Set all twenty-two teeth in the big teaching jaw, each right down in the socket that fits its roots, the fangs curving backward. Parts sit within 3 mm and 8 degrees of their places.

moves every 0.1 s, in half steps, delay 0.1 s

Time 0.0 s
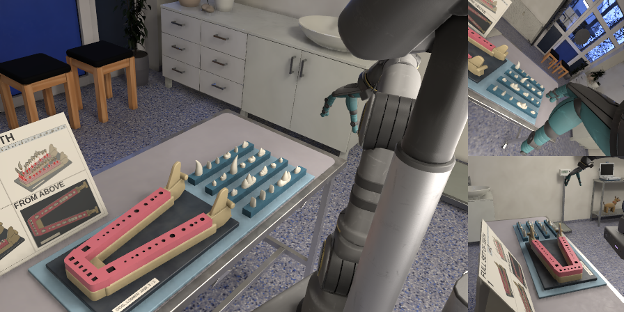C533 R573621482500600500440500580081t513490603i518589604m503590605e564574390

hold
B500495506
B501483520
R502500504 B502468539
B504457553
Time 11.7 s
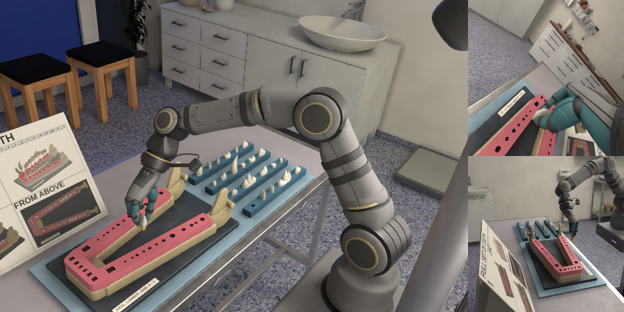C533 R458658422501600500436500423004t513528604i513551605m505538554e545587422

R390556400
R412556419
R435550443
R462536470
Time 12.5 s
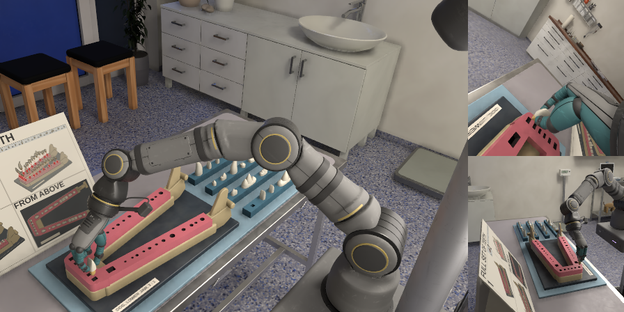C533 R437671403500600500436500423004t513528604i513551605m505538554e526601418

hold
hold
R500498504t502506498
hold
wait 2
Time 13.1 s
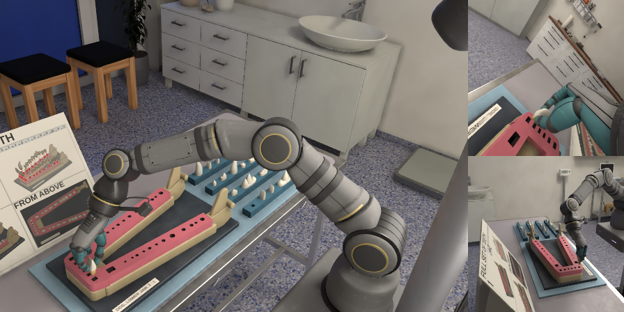C533 R437671404500600500436500423004t513528604i513551605m505538554e526601418

R502498502
R502502502
R504506502500502500500
R504512502
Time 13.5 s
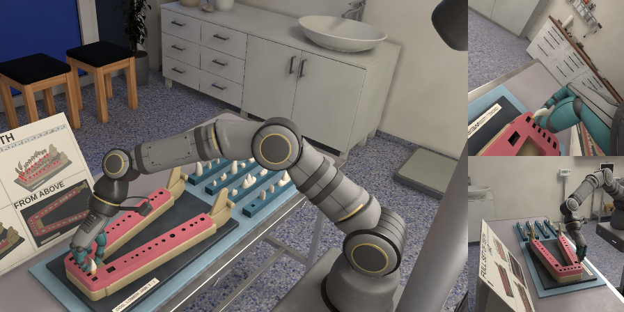C533 R437671404500600500436500423004t514528604i513551605m505538554e526601418

R502514502
R502514502
R500514502
R502514500
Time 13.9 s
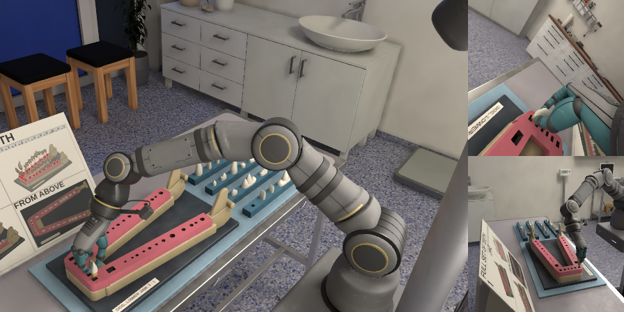C533 R437673404500600500436500424004t514528604i513551605m505538554e526601419

R502514500t500506499
R502514500
R500514502
R500514502
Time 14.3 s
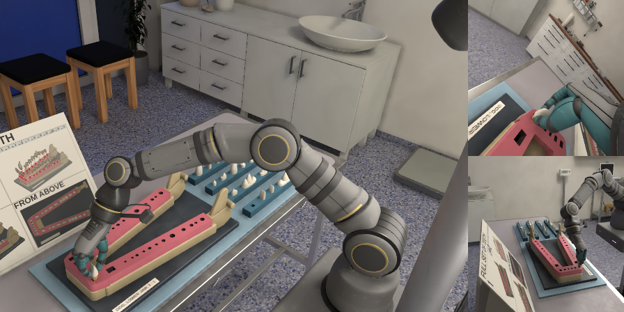C533 R437675404500600500435500424004t514528604i513551605m505538554e526602419

R500514502
R502512502
hold
hold
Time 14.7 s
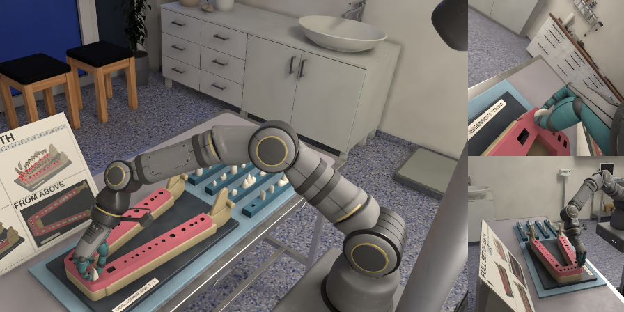C533 R437678404500600500435500424004t513528604i513551605m505538554e525603419

hold
hold
R500498502t500503499i500497499
R500496502t500499500i500501500
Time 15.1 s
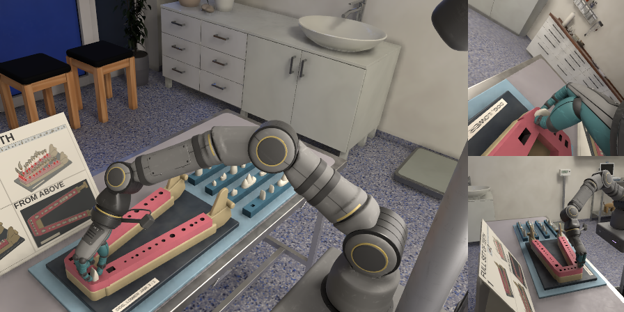C533 R437678404500600500435500424004t513528604i513551605m505538554e525603419

hold
Rt500498500i500502500
R502496500t500498500i500502500
R502492500t500497500i500503500
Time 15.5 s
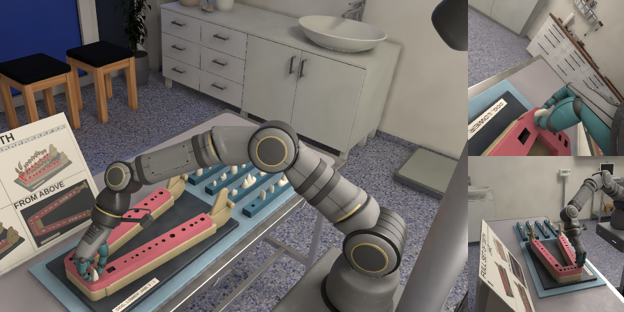C533 R437678404500600500435500424006t513527605i513553605m505538554e525603419

R502478500t500494500i500504500m500499503
R503460506m500500503
R515444524500508500500m500499506
R530438551500516500500t500498500i500502500m500500505
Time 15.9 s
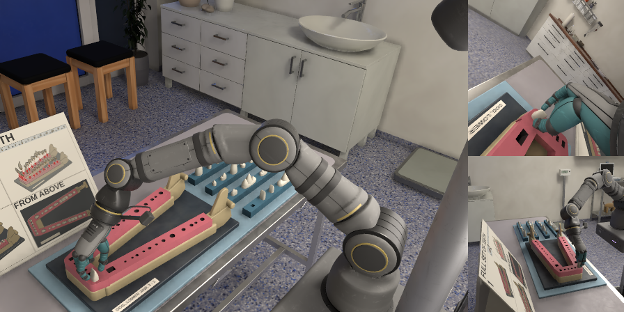C533 R437675404500600500435500424013t513522605i513557605m505537556e526602419

R554444584500528500500t500498500i500503500
R571456613500538500500
R583470629500544498500m500500501e578440511
R586478637500548498500m500500501
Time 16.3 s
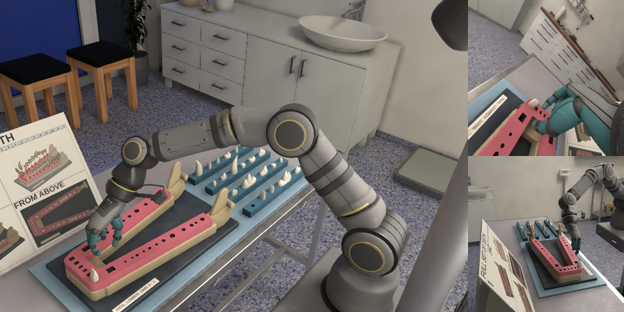C533 R444666415499600500426500433016t513520604i513560605m505537561e535593421

R588482639500548498500
R588486641500548500500
R588490639500548500500
R588494639500548500500
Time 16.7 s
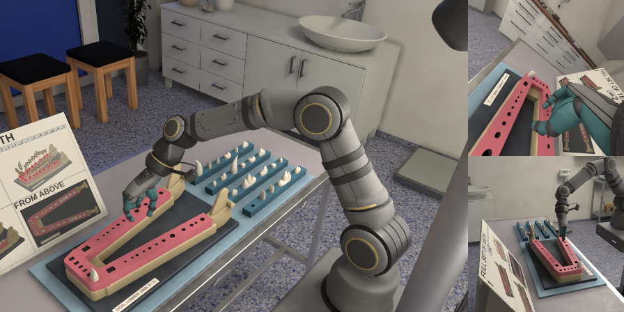C533 R459663437500600500411500455017t513519604i513560605m505537562e547586422

R588496639500548498500
R588498639500548498500
R588500639500548498500
R588502639500548500500
